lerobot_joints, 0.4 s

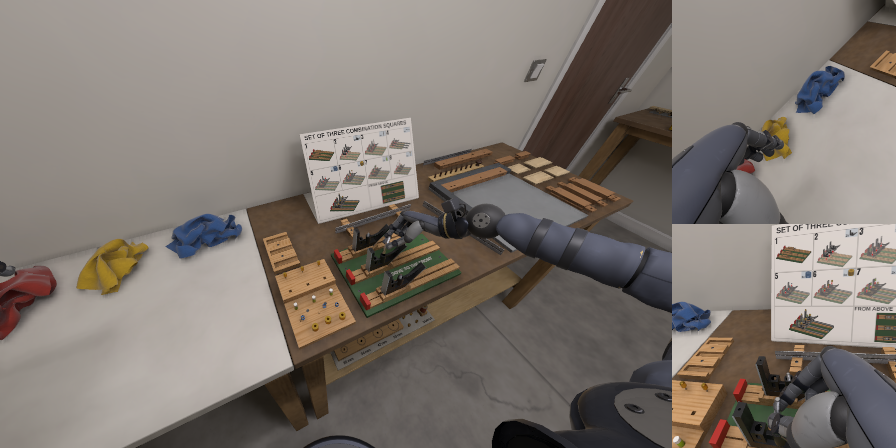R joints 47 76 -62 106 108 -28 18, 520 -258 106, -3 69 -72, 100 8 3, 0, tips 16 39 124, 16 55 126, 6 45 63, -10 43 56, -22 42 50. L joints 100 97 -65 133 91 -87 37, 371 371 306, 0 0 -100, -100 0 0, 96, tips 15 12 123, 21 -106 124, 4 -106 125, -13 -107 122, -28 -104 102. Torso joints 715. Base. Camera 131 -20 571, 72 -18 -68, -24 -97 0
{"right_j1.pos": 47.0, "right_j2.pos": 75.9, "right_j3.pos": -61.9, "right_j4.pos": 106.1, "right_j5.pos": 108.4, "right_j6.pos": -28.0, "right_j7.pos": 18.0, "right_grip.pos": 0, "right_thumb_x.pos": 15.8, "right_thumb_y.pos": 38.5, "right_thumb_z.pos": 124.3, "right_index_x.pos": 16.4, "right_index_y.pos": 55.1, "right_index_z.pos": 125.5, "right_middle_x.pos": 6.4, "right_middle_y.pos": 44.9, "right_middle_z.pos": 63.1, "right_ring_x.pos": -10.0, "right_ring_y.pos": 43.2, "right_ring_z.pos": 55.7, "right_little_x.pos": -21.9, "right_little_y.pos": 41.8, "right_little_z.pos": 50.4, "left_j1.pos": 100.4, "left_j2.pos": 96.7, "left_j3.pos": -65.2, "left_j4.pos": 132.7, "left_j5.pos": 91.1, "left_j6.pos": -86.7, "left_j7.pos": 36.7, "left_grip.pos": 100, "left_thumb_x.pos": 15.1, "left_thumb_y.pos": 12.0, "left_thumb_z.pos": 123.1, "left_index_x.pos": 21.1, "left_index_y.pos": -105.7, "left_index_z.pos": 124.2, "left_middle_x.pos": 4.0, "left_middle_y.pos": -106.2, "left_middle_z.pos": 125.3, "left_ring_x.pos": -12.5, "left_ring_y.pos": -106.9, "left_ring_z.pos": 121.5, "left_little_x.pos": -28.1, "left_little_y.pos": -104.4, "left_little_z.pos": 102.2, "t1.pos": 715.3, "forward.pos": 0.0, "left.pos": 0.0, "turn_left.pos": 0.0}

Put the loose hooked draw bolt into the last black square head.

{"right_j1.pos": 45.9, "right_j2.pos": 75.3, "right_j3.pos": -61.8, "right_j4.pos": 105.0, "right_j5.pos": 109.9, "right_j6.pos": -28.0, "right_j7.pos": 15.8, "right_grip.pos": 0, "right_thumb_x.pos": 16.8, "right_thumb_y.pos": 48.5, "right_thumb_z.pos": 121.3, "right_index_x.pos": 18.1, "right_index_y.pos": 44.5, "right_index_z.pos": 121.7, "right_middle_x.pos": 6.3, "right_middle_y.pos": 44.9, "right_middle_z.pos": 62.9, "right_ring_x.pos": -10.1, "right_ring_y.pos": 43.4, "right_ring_z.pos": 55.6, "right_little_x.pos": -21.5, "right_little_y.pos": 41.9, "right_little_z.pos": 50.3, "left_j1.pos": 100.4, "left_j2.pos": 96.7, "left_j3.pos": -65.2, "left_j4.pos": 132.7, "left_j5.pos": 91.1, "left_j6.pos": -86.7, "left_j7.pos": 36.7, "left_grip.pos": 100, "left_thumb_x.pos": 15.1, "left_thumb_y.pos": 12.0, "left_thumb_z.pos": 123.1, "left_index_x.pos": 21.1, "left_index_y.pos": -105.7, "left_index_z.pos": 124.2, "left_middle_x.pos": 4.0, "left_middle_y.pos": -106.2, "left_middle_z.pos": 125.3, "left_ring_x.pos": -12.5, "left_ring_y.pos": -106.9, "left_ring_z.pos": 121.5, "left_little_x.pos": -28.1, "left_little_y.pos": -104.4, "left_little_z.pos": 102.2, "t1.pos": 715.3, "forward.pos": 0.0, "left.pos": 0.0, "turn_left.pos": 0.0}
